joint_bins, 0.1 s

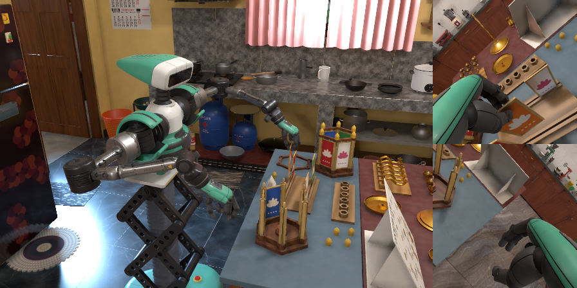R joints 102 104 -89 122 92 -63 3, 396 -400 331, 0 0 -100, 96 26 0, 34, tips 15 22 124, 24 71 125, 6 72 125, -10 40 66, -21 39 60. L joints 107 80 -109 111 69 -49 35, 512 334 261, 5 -1 -100, -99 9 -5, 0, tips 16 -43 123, 21 -59 125, 4 -57 123, -10 -40 66, -22 -39 59. Torso joints 316. Base. Camera 713 -1379 1031, -29 87 -40, 95 31 -2

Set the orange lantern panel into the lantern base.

129 128 129 128 129 127 128 92 128 128 128 128 128 128 128 128 128 128 128 128 128 128 128 136 119 130 129 130 118 137 0 128 128 128 128 128 128 128 128 128 128 128 128 128 128 128 126 128 128 128
